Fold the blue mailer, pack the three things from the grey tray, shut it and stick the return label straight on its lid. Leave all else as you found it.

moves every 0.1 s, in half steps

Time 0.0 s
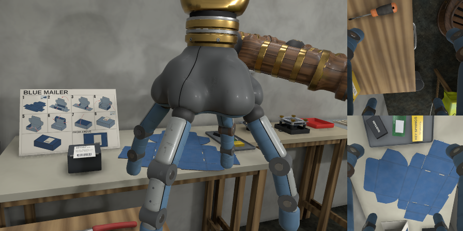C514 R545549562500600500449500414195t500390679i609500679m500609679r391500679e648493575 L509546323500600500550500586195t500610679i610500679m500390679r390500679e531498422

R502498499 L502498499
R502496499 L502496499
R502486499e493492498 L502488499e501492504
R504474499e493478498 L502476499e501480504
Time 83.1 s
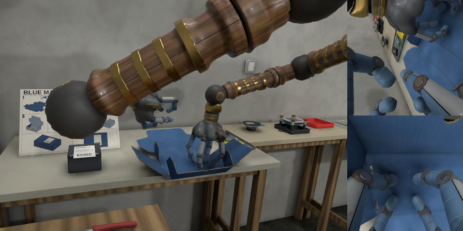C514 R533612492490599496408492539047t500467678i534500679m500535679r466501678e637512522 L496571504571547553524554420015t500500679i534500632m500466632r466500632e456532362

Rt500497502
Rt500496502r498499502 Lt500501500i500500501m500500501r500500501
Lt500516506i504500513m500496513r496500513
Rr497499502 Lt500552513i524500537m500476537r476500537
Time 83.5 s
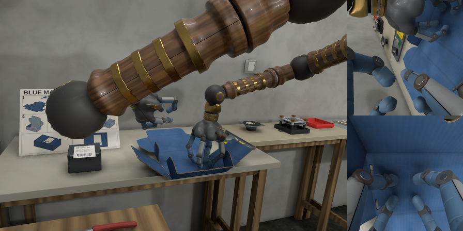C514 R533612492490599496408492539048t500467678i534500679m500535679r467500678e637512522 L496571504571547553524554420019t500504680i535500636m500465636r465500636e456532363

Rt500495503 Lt500579508i555500545m500445545r445500545
Lt500586494i568500530m500432530r432500530
Rr496499502 Lt500556490
Rt500494503 Lt500528491i525500499m500475499r475500499
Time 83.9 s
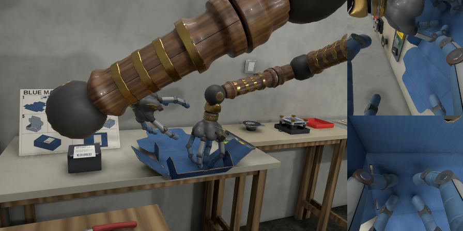C514 R533612492490599495408493539048t500467678i534500679m500535679r467500678e636512522 L496571504571547553524554419182t500599684i602500680m500398680r398500680e456532363

Lt500511495
Rt500493503r495499502
Lt500504499
Rr495499503 Lt500501500
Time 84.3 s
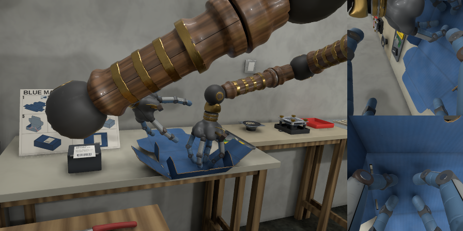C514 R533612492490599495408493538048t500467678i534500679m500535679r467500678e636512522 L496571504571547553524554419195t500610679i610500679m500390679r390500679e456532363

Rt500492503 L502500499t500494500i497500500m500503500r503500500
Rr494499503 L498512505t500487500i491500500m500509500r509500500
Rt500492503 L495524508i488500500m500512500r512500500
L493528511502502499500t500492499i489500499m500511499r510500499
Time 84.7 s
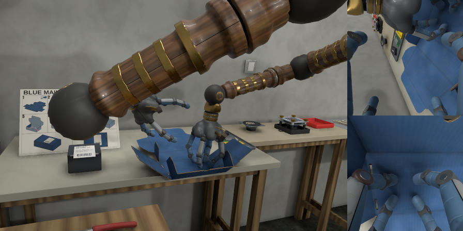C514 R533612492490599496408493538049t500466678i534500679m500535679r467499679e636512522 L495574505571547553524554420181t500599679i601500679m500399679r399500679e457533364

Rr493500503 L492528512t500495499i489500499m500511499r510500499
Rt500492503 L493530511t500495500i489500500m500511500r511500500e506506523
L493528509t500495500i488500500m500512500r512500500
Rt500491504 L494526507t500493500i487500500m500513500r512500500
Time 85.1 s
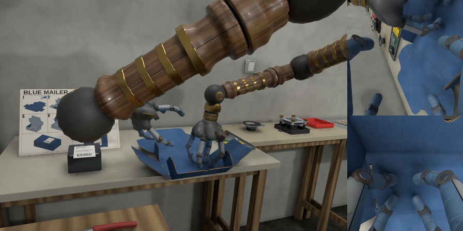C514 R533612492490599496408493538049t500466678i534500679m500535679r467499679e636512522 L493581507571546553524555420160t500592679i587500679m500413679r412500679e459535367

Rr492501503 L498524505t500492500i488500500m500512500r512500500
L499520503t500492500i488500500m500512500r512500500
L501516502t500492500i488500500m500512500r512500500
Rr491501503 L502516499t500491500i488500500m500512500r512500500
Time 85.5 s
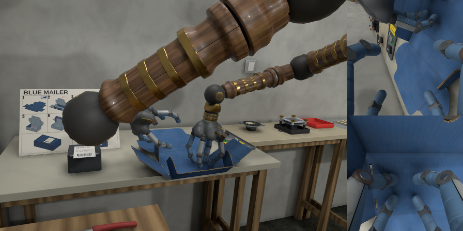C514 R533612492490599495408493538049t500466679i534500679m500535679r467499679e636512522 L492586508571546553524555420135t500582679i572500679m500428679r427500679e460538369

L502516499t500490500i488500500m500512500r512500500
Rt500490504 L502516499t500490500i488500500m500512500r512500500
L504514499t500490500i495500500m500505500r511500500
Rr491501503 L504514499t500488500i495500500m500505500r505500500
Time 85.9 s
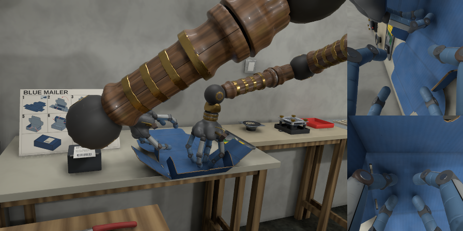C514 R533612492490599495408493538049t500466679i534500679m500535679r466499679e636512522 L492589508571546553524555420109t500569679i559500679m500441679r441500679e462539369

Rt500490503 L502514499t500488500i496500500m500504500r504500500
Rr491502503 L503514501498502501500t500499500i498500500m500502500e501498515
Rt500489503 L503512501t500495499i488500498m500512498r512500498e499496513
L502506499t500497500i499500500m500501500r501500500e501500508
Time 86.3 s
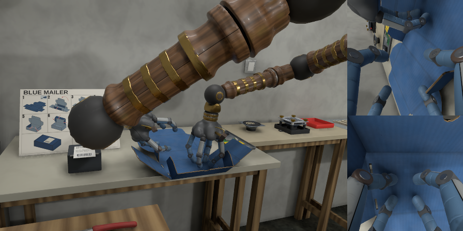C514 R533612492490599496408492538049t500466678i534500679m500535679r465499679e636512522 L492593508572547552523554419096t500561679i554500679m500445679r447500679e462540371

Rr491502503 L502502499t500495500e502500506
Lt500497501e502498506
Rr491503503 Lt500498500
Rt500490504 L504498499
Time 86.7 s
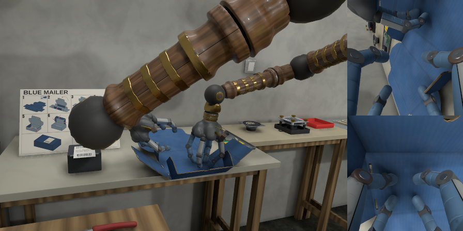C514 R533612492490599496408492538049t500466678i534500679m500535679r465499678e636512522 L492593508572547552523554419091t500556679i555500679m500445679r446500679e462540371

L507498491
L508496482
L511488477
L512482474r499501500
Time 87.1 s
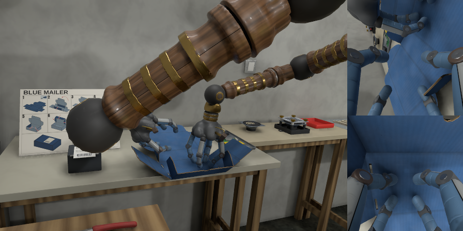C514 R533612492490599496408492538049t500466678i534500679m500535679r465499678e636512522 L493592505571547552523554419091t500555679i555500679m500445679r445498679e462540367

Rr491503503 L512482474499506498500e493492488
Rt500490504 L509484473497510497500r499503500e489486500
Rr491503504 L509484473494514496500r499504500
L509486471494516496500
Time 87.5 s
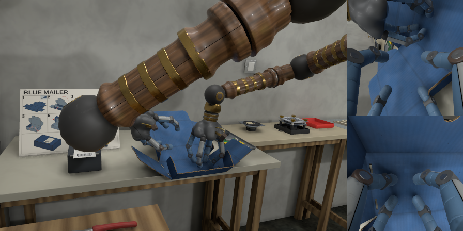C514 R533612492490599496408492538049t500466678i534500679m500535679r465500678e636512522 L495588499575547547519553417091t500555679i555500679m500445679r445498679e460538364

Rr491504504 L509490471494516496500r499505500
L510492471494516496500
L510496471494518496500r499505500
Rr490504504 L510498469494518496500r499506500
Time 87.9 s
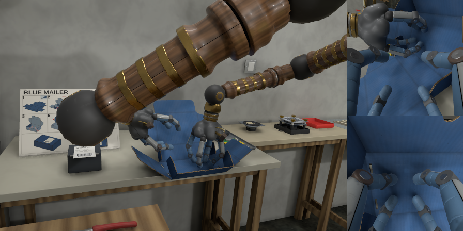C514 R533612492490599496408492539049t500466678i534500679m500535679r465500679e636512522 L496586492581546535509550414091t500555679i555500679m500445679r446498678e459536366

Rt500490504 L510502469495516498500e494488517
L510504469495516498500r497506501e495488515
L512508470495512498500e498496507
R504508499 L513510472497508497500r496505501
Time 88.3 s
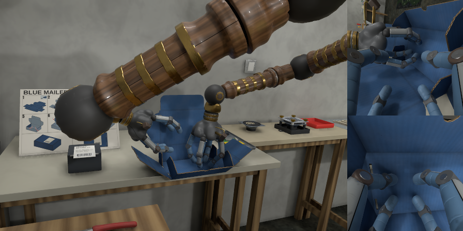C514 R533612492490599496408492539049t500466679i534500679m500535679r465500679e636512522 L498587485585546525500547412091t500555679i555500679m500445679r447500678e458534366

R499472498 L510508481r495505501
R496432495500502504500e504470511 Lr494505501
R495406491t500503499r502499499e499454515
R496406484503502501500t500508497r507497497e494454513 Lr492505501
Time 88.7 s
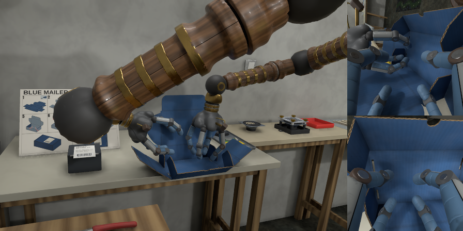C514 R532600491488599496408491539057t500457682i534500679m500535679r457503682e637506524 L499587483586546524499548412091t500555679i555500679m500445679r448499678e458535365

R510428458509502501500r508497497e486464507 Lr491506501
R523452430518502502500t500504498e477474502
R531474412522502502500e464486496 Lr491506501
R532488407522502502500e449496489 Lr490506501
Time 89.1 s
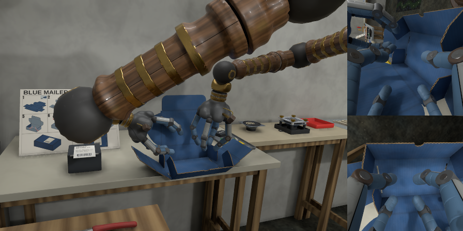C514 R535588478487599508409485539050t500465679i534500679m500535679r464500679e633500525 L499587482586546524499548412091t500555679i555500679m500445679r447500678e458535365

R523504406524502502500e426508478
R511520409526502501500e409522468 Lr490506501
R490544421524502502500e397536453 Lr490506501
R469562435523502504500e398544442 Lr489506501
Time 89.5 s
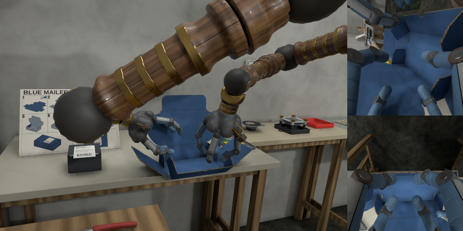C514 R537593460485595526410476537050t500465679i534500679m500535679r465500679e614504518 L499587482586546524499548412091t500555679i555500679m500445679r447500678e458535365

R460568444523500504500e403548434
R459570447521500505500e409548427 Lm499499500
R459570447521500505500e414546423
R460564451520500503500 Lr488506502
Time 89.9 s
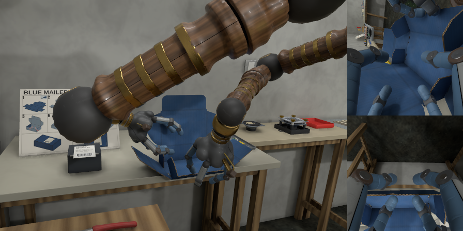C514 R527608448483589542411467533050t500465679i534500679m499535679r464500679e593514502 L499587482586546524499548412091t500555679i555500679m500445679r447500678e458535365

R477540468511500502500
R493514488 Lr487506502
Rm502500500r501500499
R503500503
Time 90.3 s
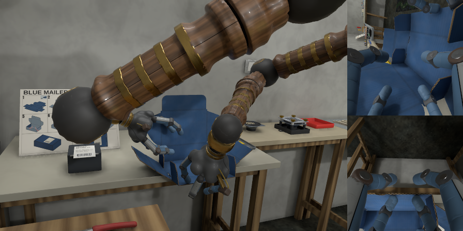C514 R524613444482586547412465531050t500465679i534500679m499535679r465500679e588518495 L499587482586546524499548412091t500555679i555500679m500445679r446500679e458535365

Rr501500499
Lr487506501
R499500503
R493494522r500500501 L504506499497502499500r486507501
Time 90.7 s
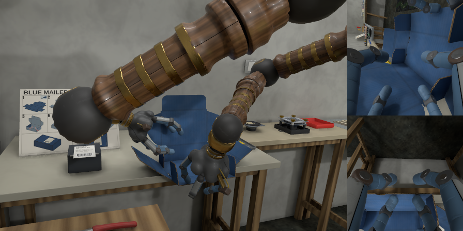C514 R524613445482587547412465531050t500465679i534500679m500535679r466500678e588518496 L499587482586546524499548412091t500555679i555500679m500444679r446500679e458535365

R487486541 L504506499497504499500
R486478543e510474522 L504506500497504499500
R488472536e508470521 L504508500499504498500m500500501
R490476531e506476517 L504508499499504498500
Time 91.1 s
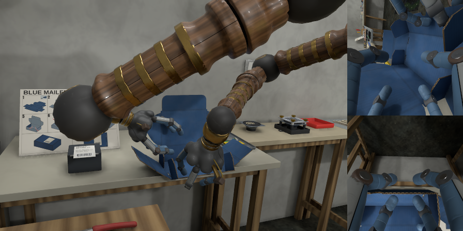C514 R521609453482587546412465531050t500465679i534500679m501535679r465500679e590513500 L499587482586547522496548413091t500555679i555500679m500444679r446501679e458534366

R491482527m499500500 L503508497499504498500m501500500
R495490517 L505510496506504500500r485505502
L506512493514502503500
L505512492517500505500
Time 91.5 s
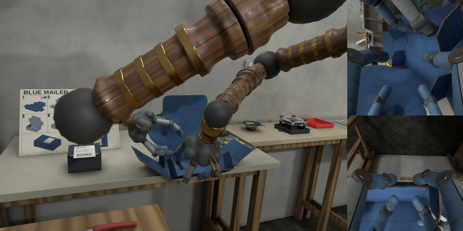C514 R519606457482587546412465531050t500465679i534500679m500535679r465500679e591511502 L499588481585547523493554416091t500555679i555500679m500445679r446501679e458536364

L505512492516500503500
L507512495511498502500r485504501
R501500502 L506512500504496500500r485504501e505508492
L504510500502494499500
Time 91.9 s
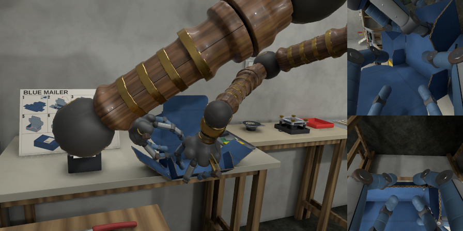C514 R519606457482587546412465531050t500465679i534500679m500535679r465500679e591511502 L500589480583547529492562422091t500555679i555500679m500444679r446500679e460539359

L505508502502494499500r484505501
L504510500502496499500r483505502
R506498498 L504510500502496499500
R523492487496500501500 Lr482506502
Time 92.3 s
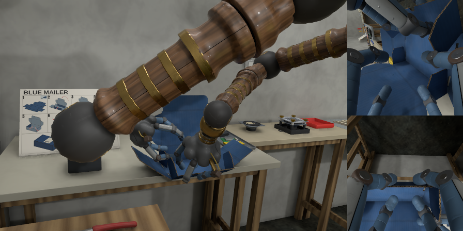C514 R519606457482587546412465531050t500465679i534500679m500535679r465500679e592511502 L500590480582547533494564424091t500555679i555500679m500444679r447499679e461540356

R547484478492500501500
R574476492485498501500e558492542
R590470514481498501500e590478565 Lr481507502
R597466526477498500500e613476569
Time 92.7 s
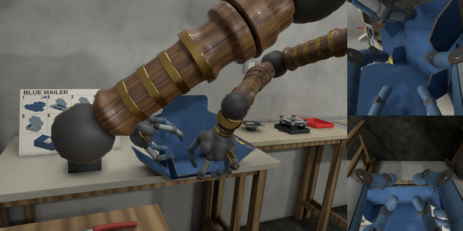C514 R533602455480591537412467534050t500465679i534500679m500535679r466500679e604509511 L500590480582547533494564424091t500555679i555500679m500444679r447499679e462540355

R598466528477498500500e627474568
R592468534477498502500e637470560 L503508501497500499500r480507502
R585470539478496504500e648462554
R579474546477496506500e646442544 Lr480508502
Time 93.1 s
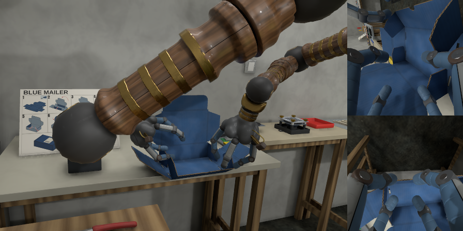C514 R553595462477595521412471537050t500465679i534500679m500535679r466500679e634503524 L500590480582547533494564424091t500555679i555500679m500444679r447499679e462540355

R574476550478498510500e653436533 Lr479508502
R571478555479498512500e664444516
R568478556479496512500
R568478558479496512500 Lr478508502
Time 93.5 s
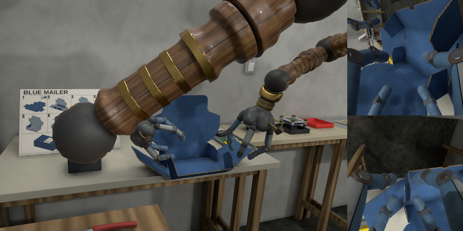C514 R568590473469595505413469539050t500465679i534500679m500535679r466500679e669490529 L500590480582547533494564424091t500555679i555500679m500444679r446499679e462540355

R573476560477496513500e657422476 Lr478509502
R577478563476494515500e645404466
R570484568477496517500 Lr478509501
R562490571479498518500
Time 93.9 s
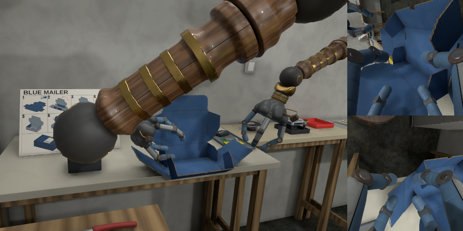C514 R583585486458590488416467542050t500465679i534500679m500535679r466500679e700473521 L501589480582547534494564424091t500555679i555500679m500444679r446500679e462540355

R546500568485498516500
R532508563491498516500
R523514557493500515500e539510479 Lr478508501
R523516557495500515500e575570461
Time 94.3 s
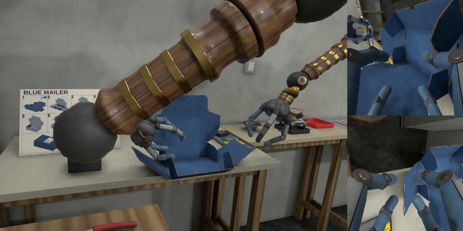C514 R591586500447583480420460545050t500465679i534500679m500535679r466500679e711464516 L501590480582547533494564424091t500555679i555500679m500444679r446500679e462540355

R524516559493500515500e591612445
R525516561494500517500e580616440
R521516550495500515500e549592454 Lr477509502
R509510524 Lr477508502
